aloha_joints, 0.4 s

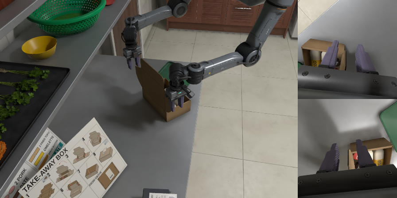R joints 32 7 -2 54 -63 -82 -37, 562 -229 193, -1 0 -100, -99 -13 1, 39. L joints 14 -2 0 79 -26 -94 -56, 505 197 193, -1 0 -100, 99 13 -1, 40. Torso joints 739. Base. Camera 995 1079 1155, -27 -69 -67, -91 41 -5
[0.245, -0.036, 0.003, 1.385, -0.457, -1.644, -0.974, 0.43, 0.563, 0.114, -0.040, 0.937, -1.093, -1.435, -0.643, 0.42, 0.739, 0.000, 0.000, 0.000]

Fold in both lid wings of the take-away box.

[0.245, -0.038, -0.004, 1.385, -0.452, -1.644, -0.965, 0.43, 0.561, 0.111, -0.053, 0.940, -1.083, -1.430, -0.640, 0.42, 0.739, 0.000, 0.000, 0.000]
